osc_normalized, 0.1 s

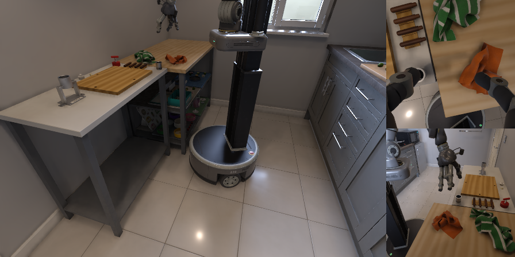R 449 -286 1118, 32 -24 -92, -64 -77 -2, 81, tips 0 -58 176, 30 121 161, 0 47 177, -30 121 161. Base. Camera 455 1287 1315, -12 -82 -56, -99 13 1

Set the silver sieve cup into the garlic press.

[0.041, 0.066, -0.104, -0.002, 0.004, 0.091, 0.06, 0.000, 0.016, -0.006, 0.000, 0.000, 0.000, 0.000, 0.000, 0.000, 0.000, 0.000, 0.000, 0.000, 0.000, 0.000]
